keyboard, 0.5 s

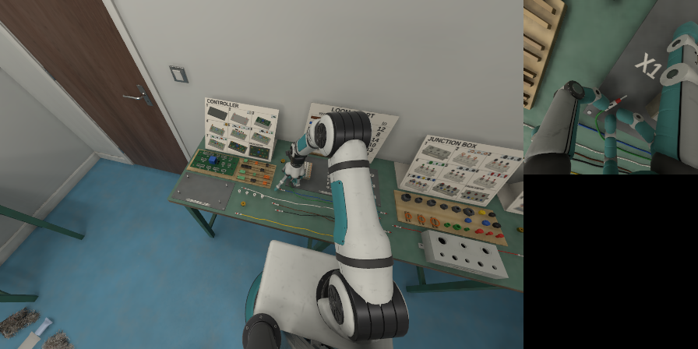R 170 895 557, 0 100 0, 82 0 -58, 17, tips 0 -17 133, 112 -36 130, 10 13 133, -10 13 133, -112 -37 130. Base. Camera 1760, 0 83 55, 100 0 0

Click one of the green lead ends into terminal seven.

> f7 w1
